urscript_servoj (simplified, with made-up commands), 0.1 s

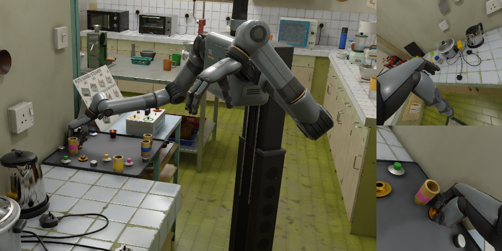R joints 10 32 -9 80 19 -48 21, 608 -416 31, 4 -1 -100, 98 -18 4, 11, tips 17 31 123, 25 59 124, 6 59 124, -13 40 65. L joints -14 63 55 131 81 -102 16, 381 472 458, 0 0 -100, -100 0 0, 96, tips 17 13 122, 29 -106 123, 6 -107 125, -18 -107 121. Torso joints 799. Base. Camera 879 1476 791, -38 -87 -33, -92 38 5
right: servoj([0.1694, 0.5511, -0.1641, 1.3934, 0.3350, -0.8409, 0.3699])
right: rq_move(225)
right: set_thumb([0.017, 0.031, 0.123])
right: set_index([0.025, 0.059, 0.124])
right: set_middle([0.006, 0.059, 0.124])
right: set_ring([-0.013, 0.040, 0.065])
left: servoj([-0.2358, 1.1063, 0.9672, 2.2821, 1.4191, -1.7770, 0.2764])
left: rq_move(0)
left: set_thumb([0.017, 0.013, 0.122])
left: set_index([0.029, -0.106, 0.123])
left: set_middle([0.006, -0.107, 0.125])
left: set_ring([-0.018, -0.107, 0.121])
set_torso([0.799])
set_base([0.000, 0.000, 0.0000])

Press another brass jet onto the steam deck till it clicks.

right: servoj([0.1603, 0.5580, -0.1581, 1.4159, 0.3398, -0.8539, 0.3699])
right: rq_move(255)
right: set_thumb([0.019, 0.051, 0.116])
right: set_index([0.024, 0.048, 0.120])
right: set_middle([0.006, 0.050, 0.120])
right: set_ring([-0.013, 0.040, 0.062])
left: servoj([-0.2361, 1.1055, 0.9684, 2.2827, 1.4194, -1.7776, 0.2762])
